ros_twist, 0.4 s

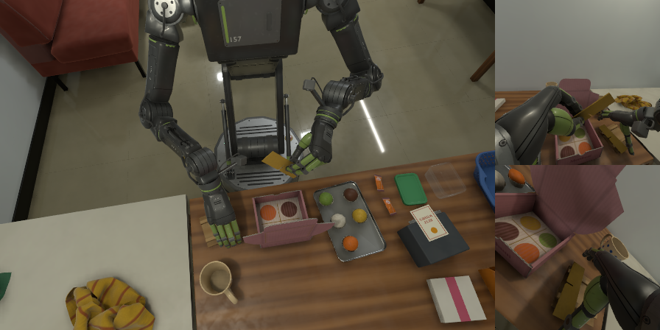R 548 -110 38, 2 0 -100, 96 30 2, 96, tips 15 -32 111, 21 125 112, 4 125 112, -13 126 109, -29 121 88. L 472 76 213, 31 -71 -63, -94 -15 -30, 0, tips 15 -42 124, 23 -54 125, 8 -54 124, -10 -43 56, -22 -42 51. Base. Camera 795 -14 876, -45 -3 -89, 5 100 -6

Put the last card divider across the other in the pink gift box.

right_twist: {linear: {x: -0.004, y: 0.005, z: -0.065}, angular: {x: 0.00, y: 0.00, z: 0.01}}
right_gripper: {position: 0.096}
right_thumb: {thumb_x: 0.000, thumb_y: 0.000, thumb_z: 0.000}
right_index: {index_x: 0.000, index_y: 0.000, index_z: 0.000}
right_middle: {middle_x: 0.000, middle_y: 0.000, middle_z: 0.000}
right_ring: {ring_x: 0.000, ring_y: 0.000, ring_z: 0.000}
right_little: {little_x: 0.000, little_y: 0.000, little_z: 0.000}
left_twist: {linear: {x: 0.000, y: 0.000, z: 0.000}, angular: {x: 0.00, y: 0.00, z: 0.00}}
left_gripper: {position: 0.000}
left_thumb: {thumb_x: 0.000, thumb_y: 0.000, thumb_z: 0.000}
left_index: {index_x: 0.000, index_y: 0.000, index_z: 0.000}
left_middle: {middle_x: 0.000, middle_y: 0.000, middle_z: 0.000}
left_ring: {ring_x: 0.000, ring_y: 0.000, ring_z: 0.000}
left_little: {little_x: 0.000, little_y: 0.000, little_z: 0.000}
cmd_vel: {linear: {x: 0.000, y: 0.000}, angular: {z: 0.000}}
